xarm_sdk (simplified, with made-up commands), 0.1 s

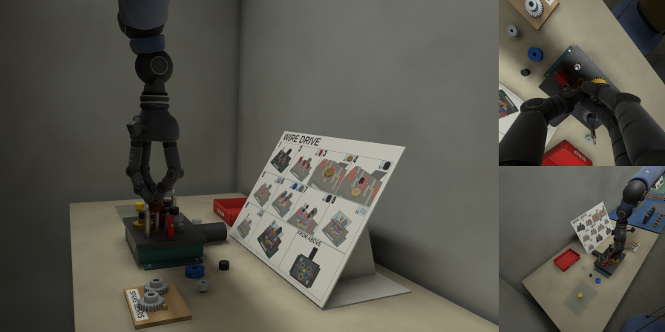R 547 -163 138, 1 -1 -100, -64 77 -1, 0, tips 0 -9 174, 15 9 178, -15 8 177. Camera 341 -1029 323, 44 89 -14, 90 -44 3
arm.set_servo_cartesian([547.2, -163.5, 137.5, -179.5, 0.1, -140.3])
arm.set_gripper_position(0)
arm.move_thumb(0.0, -8.9, 174.4)
arm.move_index(15.2, 8.8, 178.0)
arm.move_middle(-15.2, 8.1, 177.3)

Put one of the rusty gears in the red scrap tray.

arm.set_servo_cartesian([547.5, -163.8, 140.7, -179.5, 0.0, -140.3])
arm.move_thumb(0.0, 8.7, 165.0)
arm.move_index(15.2, -8.7, 169.1)
arm.move_middle(-15.2, -7.8, 168.6)
